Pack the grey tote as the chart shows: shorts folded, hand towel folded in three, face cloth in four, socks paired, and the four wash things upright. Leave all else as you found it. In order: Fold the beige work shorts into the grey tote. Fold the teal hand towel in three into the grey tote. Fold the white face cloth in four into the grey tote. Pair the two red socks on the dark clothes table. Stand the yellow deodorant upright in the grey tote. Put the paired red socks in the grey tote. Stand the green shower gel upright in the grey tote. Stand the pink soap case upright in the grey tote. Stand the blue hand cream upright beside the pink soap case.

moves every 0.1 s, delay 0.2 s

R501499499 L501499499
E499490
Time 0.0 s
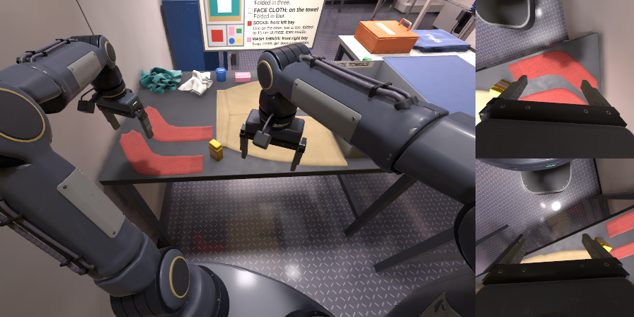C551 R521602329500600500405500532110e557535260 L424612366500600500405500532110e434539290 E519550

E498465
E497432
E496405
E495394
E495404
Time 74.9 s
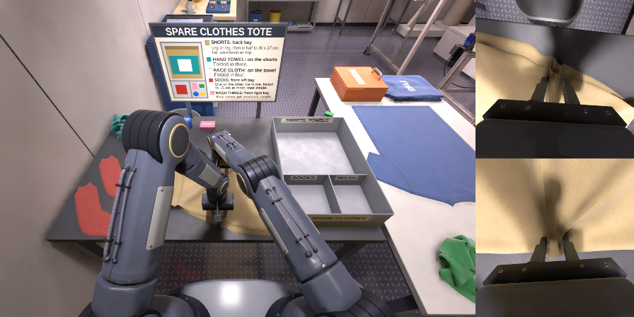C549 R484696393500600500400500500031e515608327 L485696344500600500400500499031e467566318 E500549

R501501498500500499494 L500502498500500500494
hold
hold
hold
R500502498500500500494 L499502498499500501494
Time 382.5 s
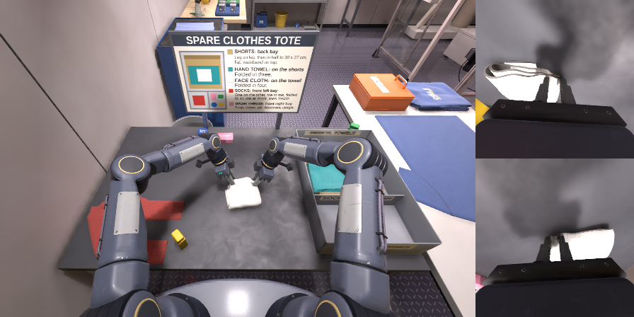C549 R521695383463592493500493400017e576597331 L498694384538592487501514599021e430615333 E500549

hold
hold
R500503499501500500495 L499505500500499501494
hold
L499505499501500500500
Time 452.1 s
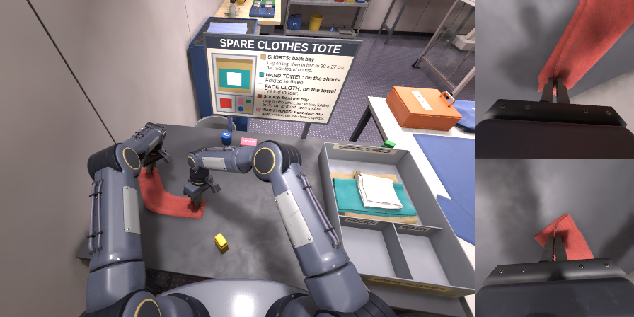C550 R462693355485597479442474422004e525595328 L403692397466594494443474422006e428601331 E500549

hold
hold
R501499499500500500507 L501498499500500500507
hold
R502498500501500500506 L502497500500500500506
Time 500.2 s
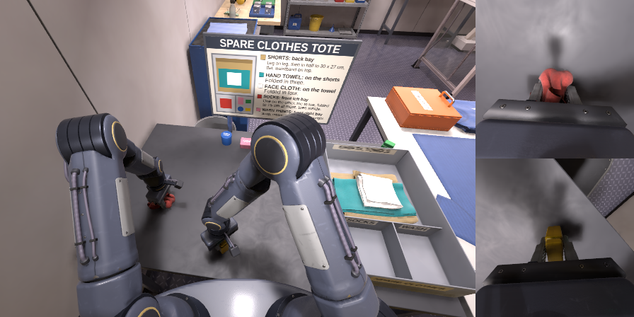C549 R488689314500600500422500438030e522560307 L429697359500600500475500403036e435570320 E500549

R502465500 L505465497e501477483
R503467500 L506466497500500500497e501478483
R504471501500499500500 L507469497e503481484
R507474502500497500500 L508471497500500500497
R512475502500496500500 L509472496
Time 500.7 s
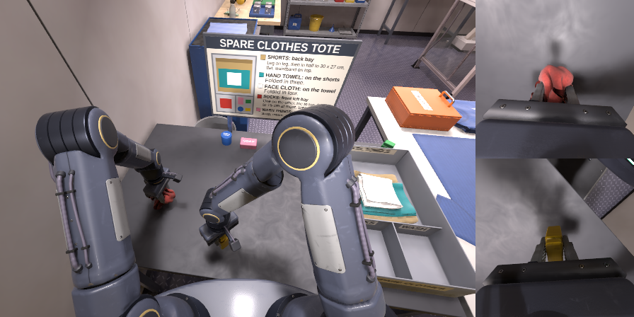C549 R489677315500600500422500438030e531553303 L431685359501600500475501403030e436561314 E500549

R516476503500496500500 L510472496500500500497
R521478505500496500500 L512474495
R525480506500496500500 L513476495500500501497
R530481507500496500500 L515476495
R533483507500496500500 L517478495500500500497
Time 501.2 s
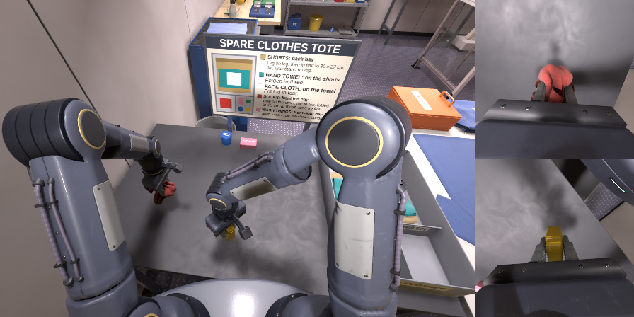C549 R496664317500600500426500433030e544546298 L435670357501600500475501403026e438552305 E500549

R537486508500496500500 L518479494
R539488509500496500500 L518481494500500500497
R529492506500497499500 L513487495
R512496502 L506495497
L500499499
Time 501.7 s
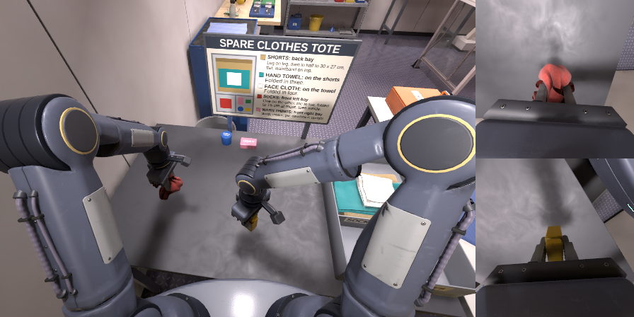C549 R514655321500600500431500427030e562542291 L444658354500600501475501403022e442546297 E500549

hold
hold
hold
hold
R517499501500497500500 L518497495500499500500
R534498502500494500500 L535495491500498500500
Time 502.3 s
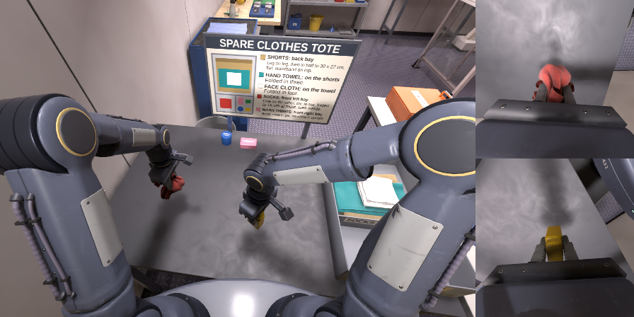C549 R517655322500600500432500427030e563542290 L445657354500600501475501403022e442545296 E500549

R543498501500493501500 L544494488500498500500
R542498501500493500500 L542495489500497500500
R539498501500494500500 L540496489
R538498501500494500500 L540496489500498500500
R538498500500493500500 L540495489500497500500
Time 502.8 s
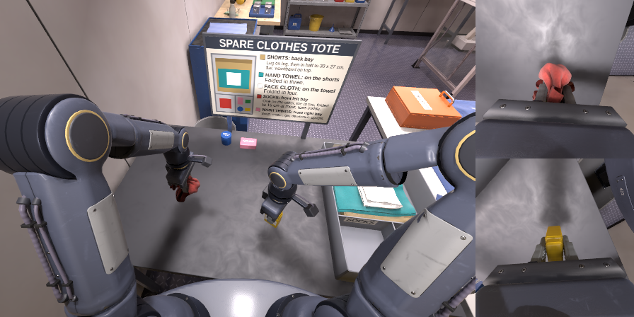C549 R532654323500600500440500420030e573541284 L461655350500600500478500402022e450543294 E500549

R539498499500493499500 L541496489
R539498498501494499500 L540496489500498499500
R537498498501494500500 L540497489500498499497
R536498498500493500500 L539497489500497500500
R536499497500493499500 L539497489500497500500
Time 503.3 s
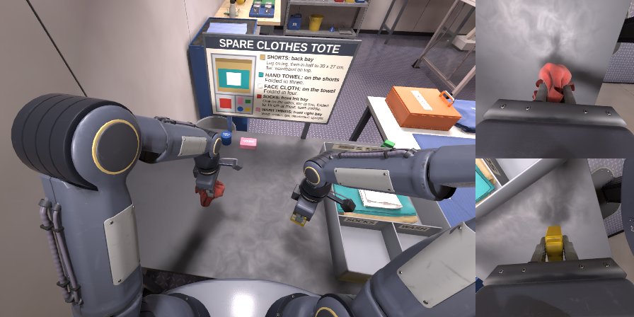C549 R553654323500600500449500414030e581540275 L483654345500600500482500402021e460542291 E500549

R537499496500493499500 L540498488
R536499495500494500500 L540498488500498499500
R534499495500494500500 L538499489500498499500
R534499495500493499500 L539499489500498500500
R534499494500493499500 L538499489500498500500
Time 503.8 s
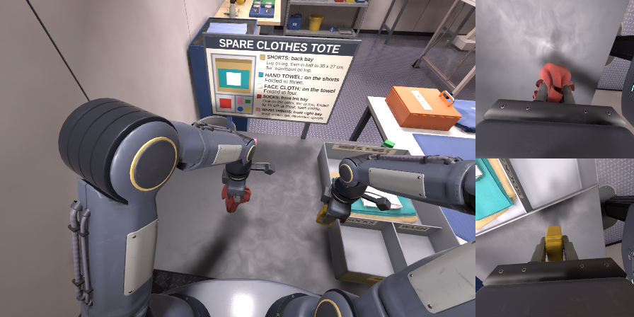C549 R573653322500600500461500408030e584539267 L505653339500600500487500401021e472543289 E500549

R534499493500494500500 L539499488500498499500
R533499493500494500500 L538499489500498499500
R533499493500494499500 L538499489500498500500e521509498
R533499492500493499500 L539500488500497500500
R533499492500493500500 L539500488
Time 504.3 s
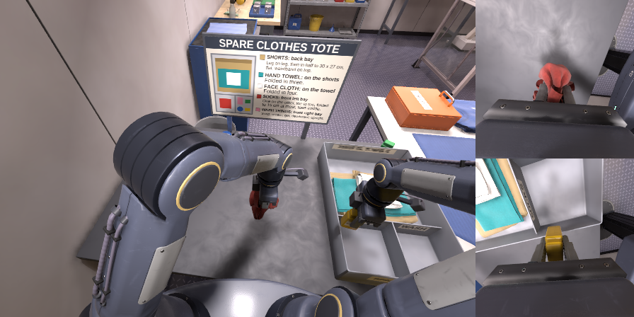C549 R592654319499600500472500404030e586540264 L526652333500600500490500400020e485546286 E500549

R533499491500494500500 L539499488500498499500
R532500491500494499500 L538499488500498499500
R531500490500493499500 L538499489501498500500
R532500490501493500500 L538499488501498500500
R532500489500494500500 L538499488500498499500
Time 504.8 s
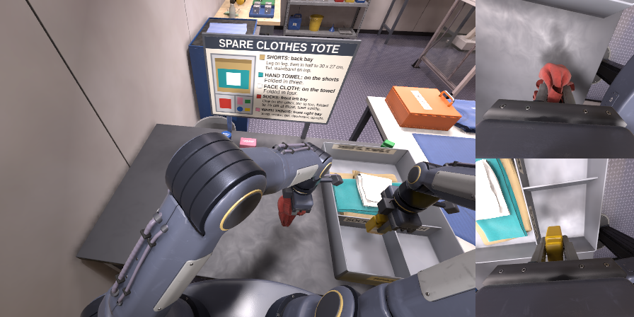C549 R610654315500600500484500401030e588541263 L547653328500600500495500400020e497552284 E500549

R531500489500494499500 L538499488500498499500
R530500488500494499500 L538499488500498500500
R528500488500494500500 L535499489500498500500
R517499493 L521499493
L507500497500499499500
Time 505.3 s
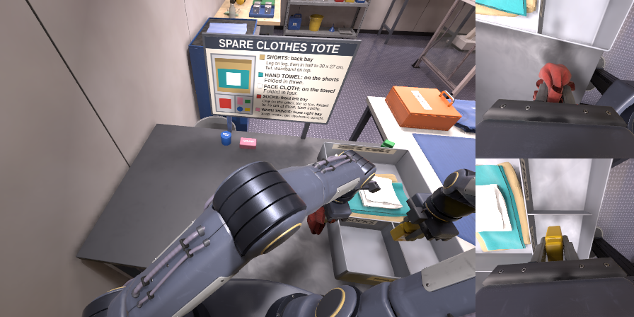C549 R628655310500600500496500400030e592543264 L569653322500600500499500400020e509562281 E500549

R498498499
L498499499
hold
hold
L498499499
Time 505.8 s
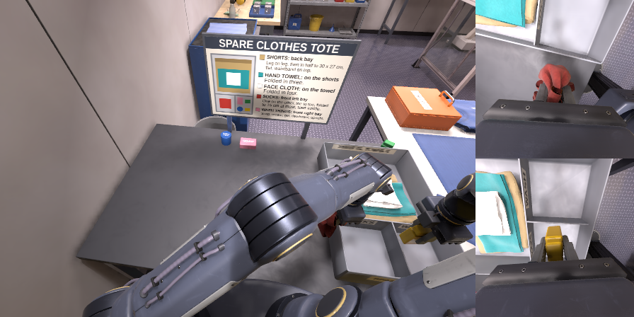C549 R632655308500600500499500400030e593543265 L574653320501600500500500400020e512565280 E500549

R498499499
hold
hold
hold
B500497498
B500487490
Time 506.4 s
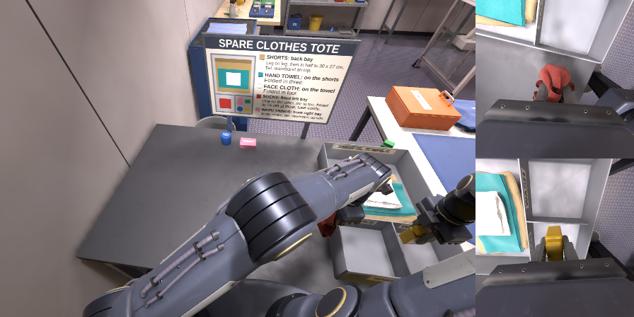C549 R632655308500600500499500400030e593543265 L574653320501600500500500400020e512565280 E500549

B501472478
L502500499 B501460468
B501455464
B501459467
B501471477
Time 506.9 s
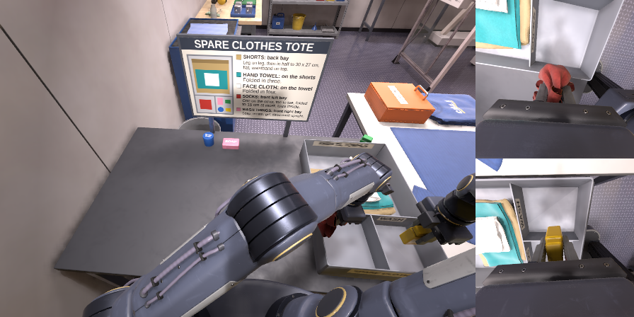C549 R632655308500600500499500400030e590543266 L574653320501600500500500400020e509565280 E500549

B500487490
hold
hold
hold
hold
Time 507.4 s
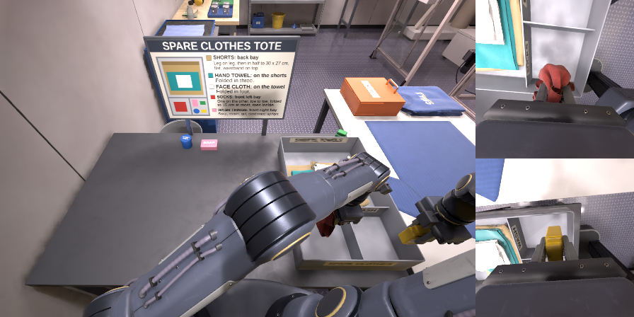C549 R632654308500600500499500400030e593543264 L573652320501600500500500400020e512564280 E500549

hold
hold
hold
R500506500 L495514499
R500513501 L491529499
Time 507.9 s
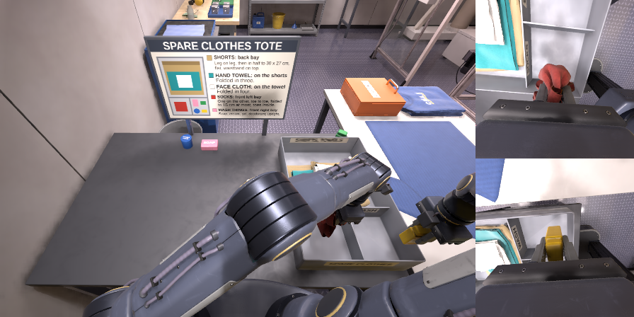C549 R632655308500600500499500400030e593543265 L574653320501600500500500400020e512565280 E500549

R500516502 L490534499
R500516501 L492531499
R500517500 L493529498
R500518499 L495526499
R500519499 L496525499
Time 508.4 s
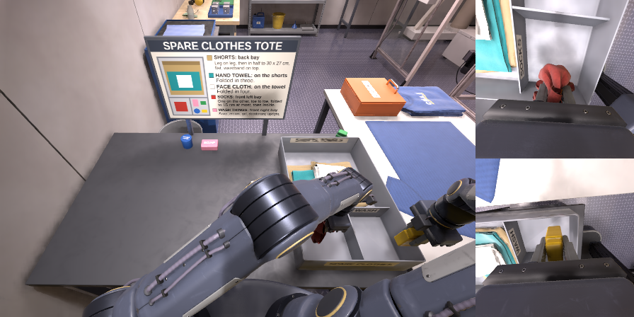C549 R633662309500600500499500400030e596546268 L570668320500600500500500400020e514568282 E500549

R499520500 L497525499
R499520500 L500525499
R499520499 L504523499
R499519499 L511521499
R499517499 L517518499
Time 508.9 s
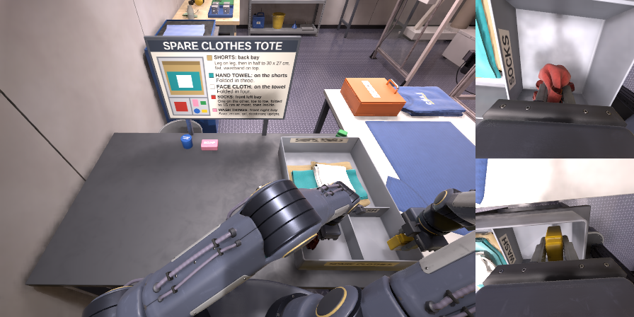C549 R633674309500600500499500400030e601551274 L570682320500600500500500400020e517575284 E500549

R499515499 L522516499
R499513499 L524515499
R499510499 L524513499
R499508499 L521509499
L513505499
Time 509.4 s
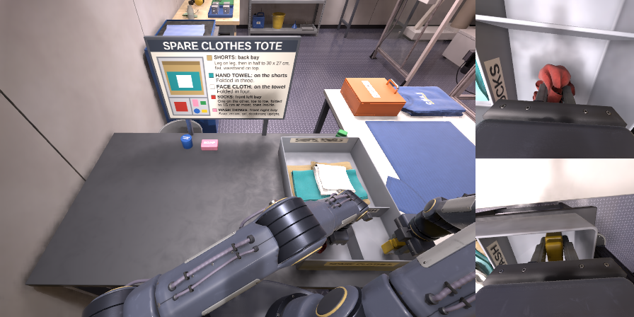C549 R633683309500600500499500400030e605556278 L581691320500600500500500400020e524588285 E500549

R499500499
hold
hold
L499500500500500500540
hold
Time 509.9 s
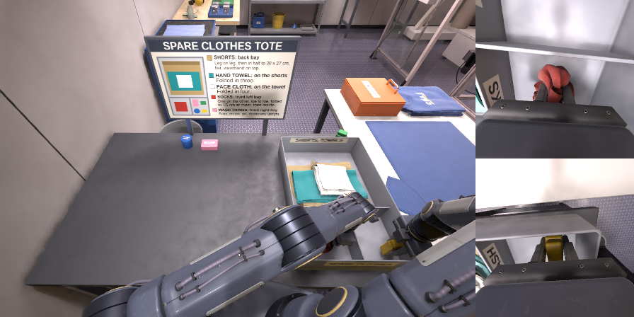C549 R633685309500600500499500400030e607558279 L585693320500600500500500400020e526596285 E500549

L499499499
hold
hold
hold
L499499499500500500540
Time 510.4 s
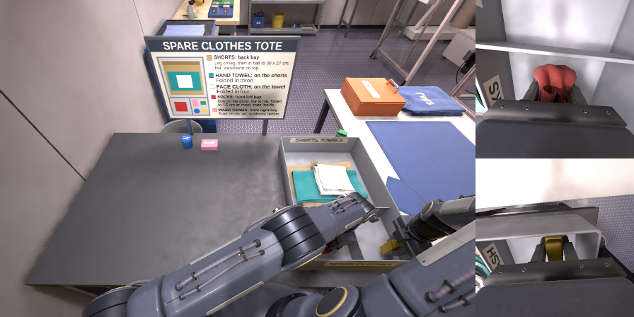C549 R633685309500600500499500400030e607558279 L585693320500600500500500400058e526596285 E500549

hold
hold
hold
hold
hold
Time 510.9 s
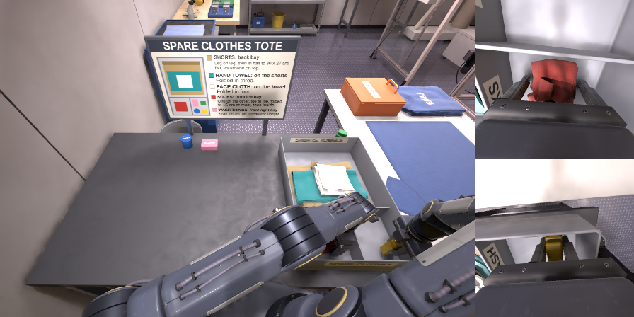C549 R633685309500600500499500400030e606558279 L585693320500600500500500400100e526596285 E500549

R499502499 L498490499
R499505499 L498480499
R499505499 L498473499
R500503500 L497471499
R500502500 L493466499
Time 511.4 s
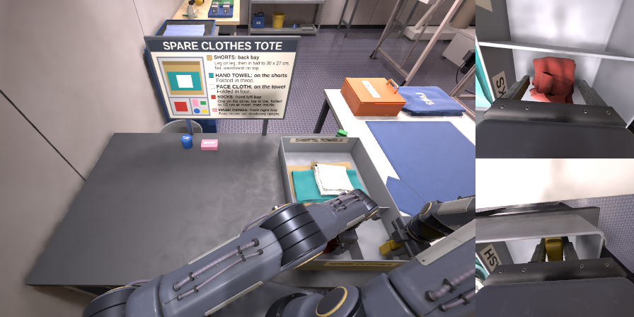C549 R633686309500600500499500400030e607559280 L585688320500600500500500400100e525593285 E500549

R499502499 L487464499
L481459499
R499501499 L477460499
R499500499 L484472499
L493490499
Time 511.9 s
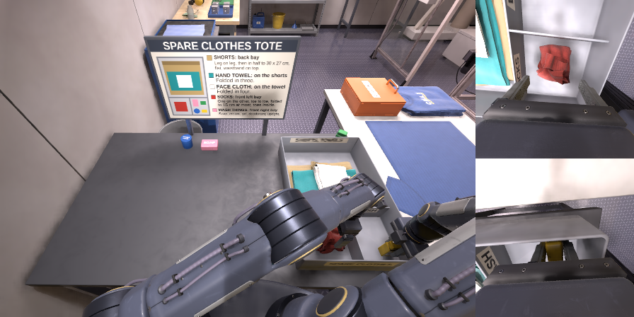C549 R633688309500600500499500400030e608560281 L579669320500600500500500400100e520578282 E500549

hold
hold
R499499499500500500512 L499499499
hold
hold
hold
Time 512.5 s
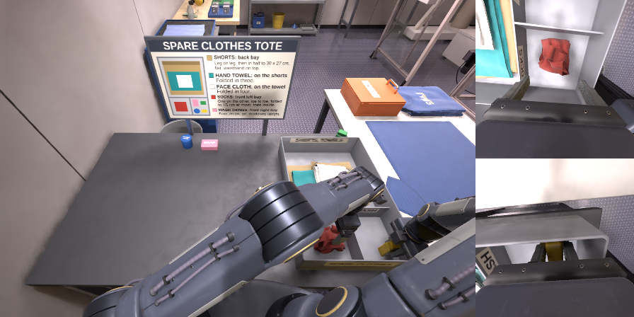C549 R633688309500600500499500400030e608560281 L577665320500600500500500400100e517572281 E500549

hold
hold
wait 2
R499481499 L493488499501501500500
R499464499 L486477499501502500500
R498460499 L481474499500503500500
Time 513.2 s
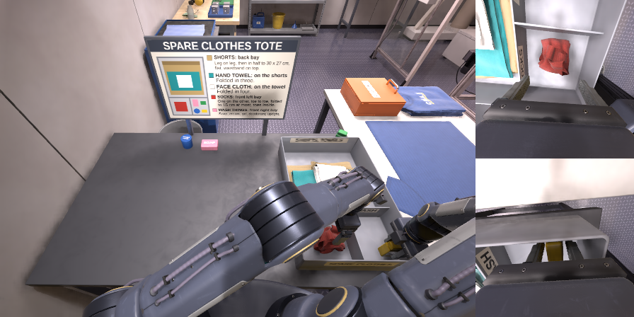C549 R633688309500600499499499400042e608560281 L576664320500600500500500400100e517572281 E500549

R498467499 L479480499500503500500
R500474500 L476485500500505500500
R500479500500500500503 L472489501500508500497
R498483500500501500500 L468491503500509500500
R498485500 L465493504500509500500
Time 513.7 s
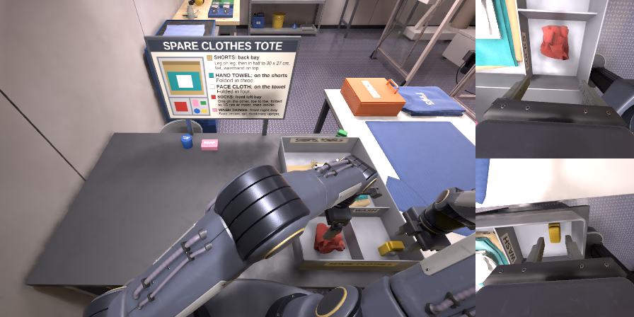C549 R633670309500600500499500400042e601550273 L566654320500600500492500400100e509561280 E500549

R498486501 L460493505500509500500
R498487501 L457494506500509501497
R497488502500501500500 L455494507500510501500
R497489502 L454495507500510500497
R497490502 L453495507500509500500
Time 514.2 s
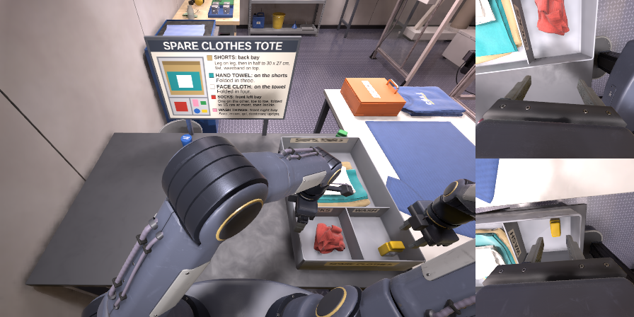C549 R632663310500600500498500400045e597547269 L546650323500600500475500403094e495550281 E500549

R497491502500501500504 L451496507500509500500
R497491503 L452496506500509500500
R497492503 L453496505500509501497
R497492503 L454496503500509501500
R497492503501501500500 L455496501500509500500
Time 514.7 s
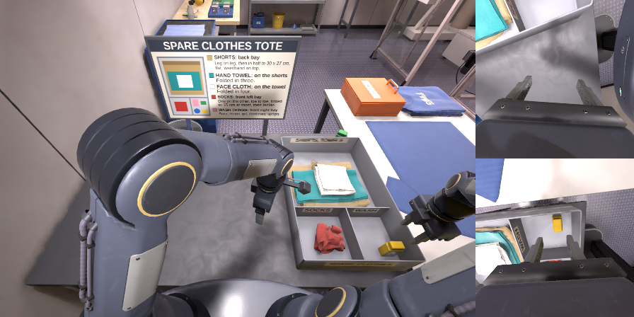C549 R631658312500600500497500400049e595545268 L521648327501600500458501409088e478542283 E500549

R496493503501504500500 L457496499500509500500
R495493503500506500503 L458496498500510501500
R494493504500507500500 L458496498500510501500
R493493505500507500500 L458497497500510500500
R492493506500507500500 L458497496500510500500
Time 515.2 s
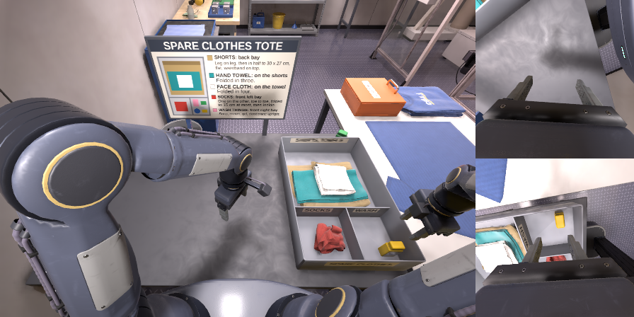C549 R630654314500600500491500400052e594544267 L498646328500600500443500418088e461537281 E500549

R491493507500507499500 L458496495500510501500
R490493508500508500500 L458496494500510501500
R489494508500507500504 L459497493500510500500
R489494509500507500500 L458497492500511500500
R487494510500507500505 L457497491500511500500
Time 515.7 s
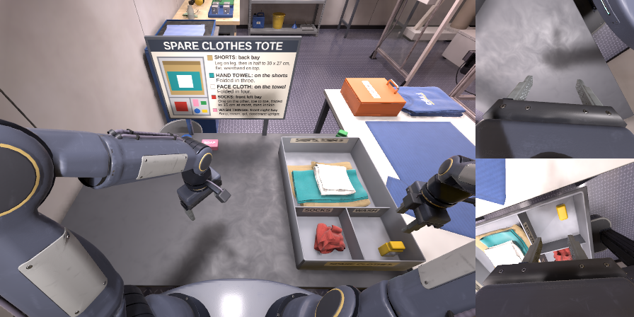C549 R626651318500600500477500403052e592543267 L476645326500600500428501430088e446535276 E500549

R487495511500508500500 L457497490500510501500
R487495511500507500500 L459497490500510501500
R486496511500507500500 L459498489500510500500
R485496511501507500500 L458498488500510500500
R485496512501507500500 L459498487500510501500
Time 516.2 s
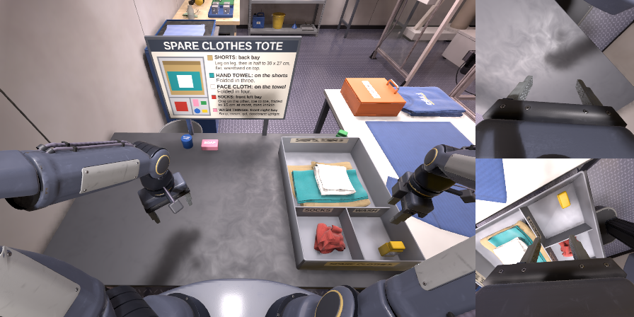C549 R619649324500600500464500407057e591543269 L453643321501600500416501446088e432535266 E500549

R485496513500507500504 L459497487500510501500
R485497513500507500500 L458498486500510501500
R485498512500507500500 L462499486500509500500
R490499507 L475499490500506500500
R497499502
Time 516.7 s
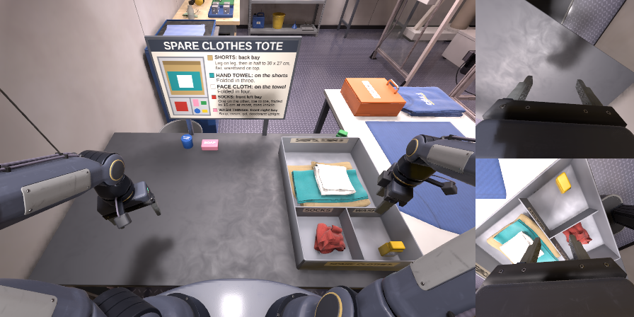C549 R611647332500600500452500412057e590543271 L431643315501600500407501463088e424536254 E500549

R500499500
hold
hold
hold
hold
hold
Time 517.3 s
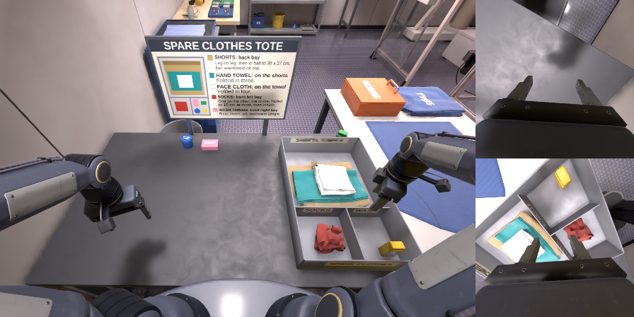C549 R610647333500600500450500413061e590543272 L427642314501600500406501466088e422537251 E500549

R501499498 L501500499
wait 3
B503503505
B511513518
B521524534
B527532545
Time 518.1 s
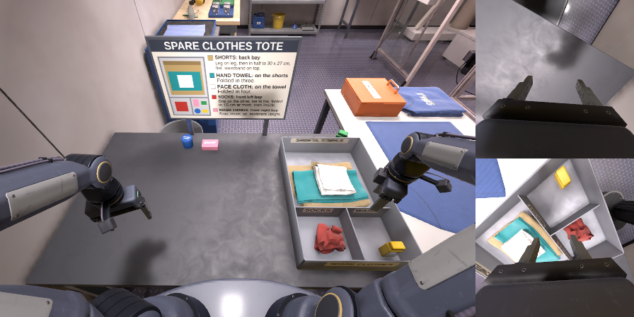C549 R610647333500600500450500413061e589543273 L427642314500600500406501466088e422537251 E500549

B526531544
B520523533
B510510515
B509501504
L504498497500500501500 B520496500
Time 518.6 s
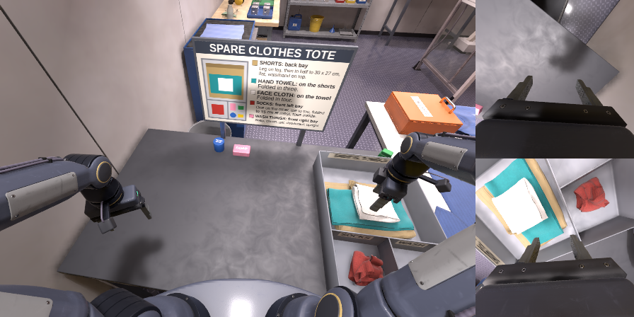C550 R610647332501600499450500413061e591543271 L428643313501600500406501466088e424537249 E500549

B536494500
R499502506 B548493500
B555493500
B558492500
B557492500
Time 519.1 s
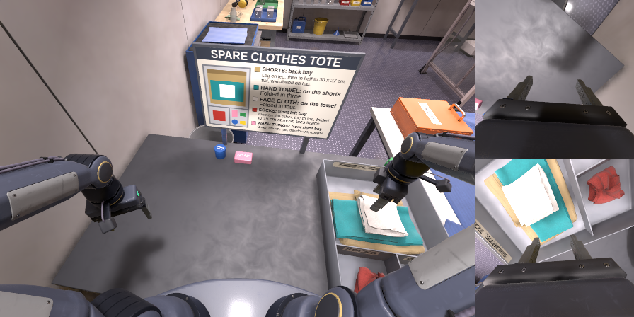C549 R610647333500600500450500413061e590543273 L427643314500600500406500466088e423537252 E500549

B548493500
B538495500
B527496500
L499499498
hold
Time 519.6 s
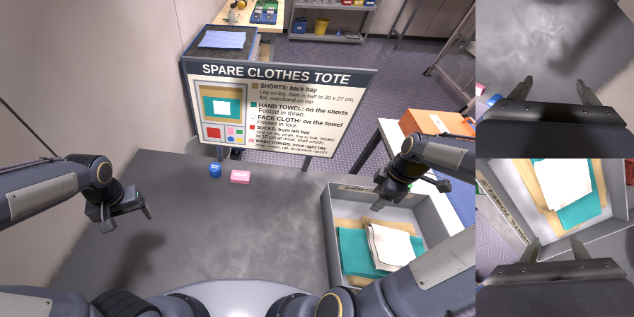C550 R610647332500600500450500413061e589543271 L427643313500600500406500466088e422537250 E500549

hold
hold
hold
hold
hold
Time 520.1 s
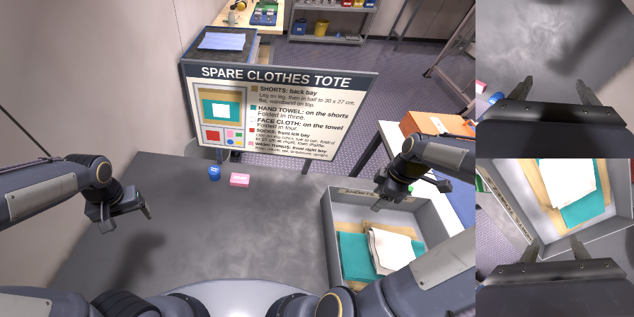C549 R610647333500600500450500414061e590543273 L427642314500600500406500466088e423537251 E500549

hold
R509500502501507500500
R519500506501515500500
R524500507501518500500
R522500507502518500500
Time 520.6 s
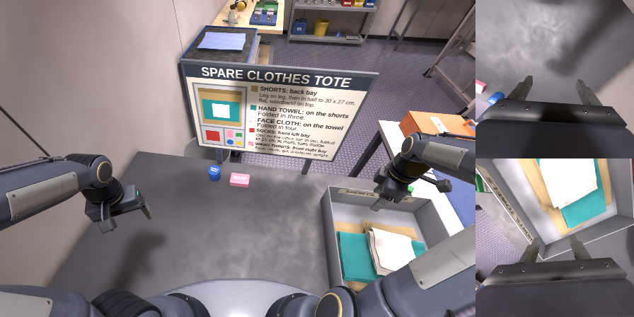C549 R611647334500600500447500415061e590543273 L427643314500600500406500466088e423537251 E500549

R522500507502518499500
R521500507501517499503
R520500507501517500500
R521501507502518500500
R521501508502518499500
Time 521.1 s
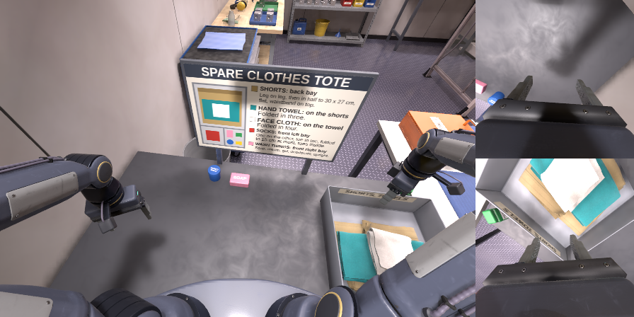C549 R624648338501600502422502438061e593547278 L427643314500600500406500466088e423537251 E500549

R520501508502518499500
R519501508502517499500
R519502508501517500500
R519502509501518500500
R519502509502518499500
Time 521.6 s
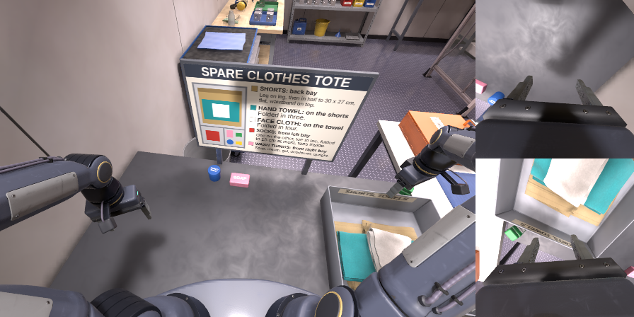C549 R635649343503600505406504467064e595551283 L427643313500600500406500466088e422537251 E500549

R519502509502518499500
R518502508502517500503
R518502509502517500500
R518502509502518499500
R517503509502518499500
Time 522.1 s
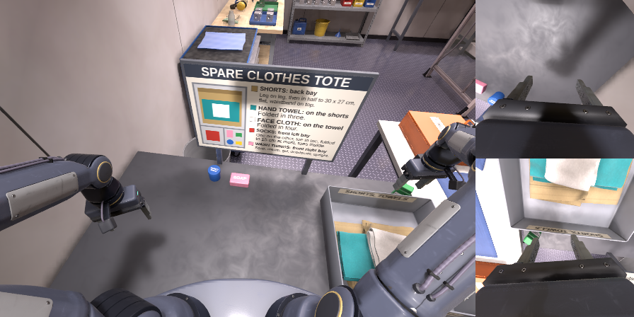C549 R645650348505600506400505499064e598556290 L427643313500600500406500466088e422537251 E500549

R516505510502517500500
R516508509502516501500
R516509509503517500500
R516511510503517500500
R515512510503517500503
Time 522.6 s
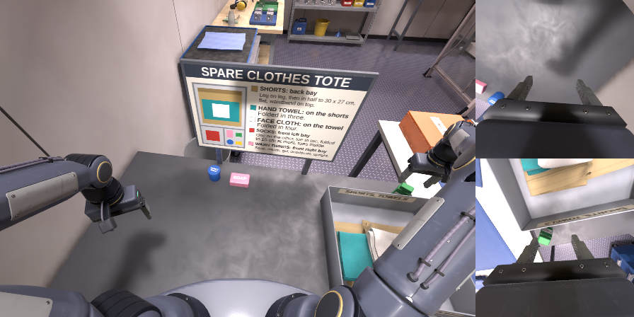C549 R655653353507600507405504532067e601564297 L427643313500600500406500466088e422537251 E500549

R514514510502517500500
R514514511502517500500
R514515511503517500500
R513514510503515500500
R508509506502509500500
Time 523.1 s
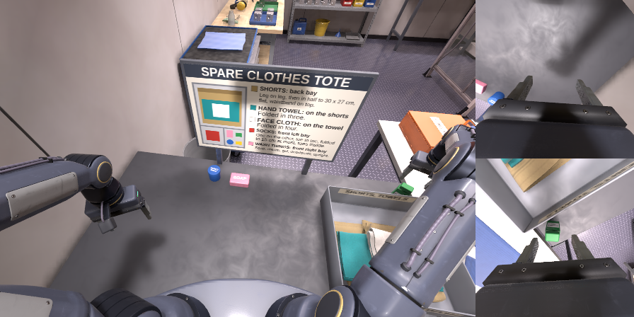C549 R663660360509599509421502561067e605575303 L427643313500600500406500466088e422537251 E500549

hold
L499500499
hold
R499499499500500500500
hold
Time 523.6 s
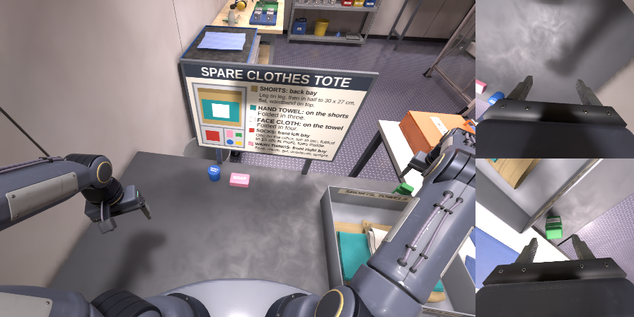C549 R667665362510599510430500571070e607581306 L427643313500600500406500466088e422537251 E500549

hold
hold
hold
R499498500
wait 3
R501507500500500500497
R503516501
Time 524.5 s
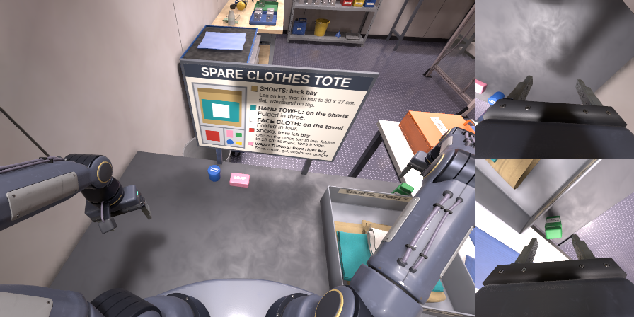C549 R667665363510599510430500571070e607581306 L427643313500600500406500466088e422537251 E500549

R504520502
R503519502
R502519501501500499497
R501519500
R501519500500500500500
